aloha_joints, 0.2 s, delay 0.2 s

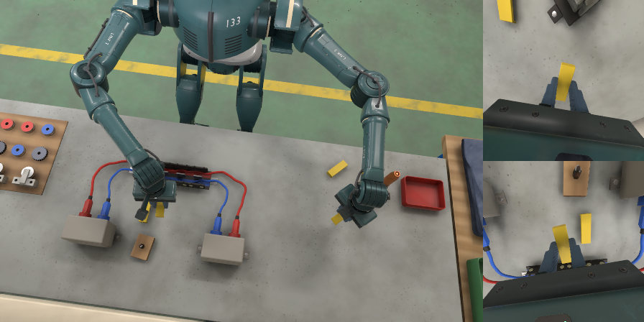R joints 94 14 -100 61 -87 80 -139, 601 -87 901, 12 -1 -99, 11 -99 2, 23. L joints 91 52 -92 56 -89 89 -46, 557 465 908, 1 0 -100, 76 65 1, 23. Torso joints 341. Base. Camera 841 140 1919, -38 0 -93, -13 99 5
[1.586, 0.911, -1.602, 0.971, -1.557, 1.556, -0.803, 0.21, 1.642, 0.251, -1.742, 1.066, -1.525, 1.394, -2.434, 0.21, 0.341, 0.000, 0.000, 0.000]

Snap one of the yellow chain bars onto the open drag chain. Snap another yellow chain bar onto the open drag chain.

[1.631, 0.899, -1.654, 1.331, -1.527, 1.545, -0.224, 0.00, 1.708, 0.591, -1.779, 1.622, -1.552, 1.390, -2.143, 0.00, 0.341, 0.000, 0.000, 0.000]
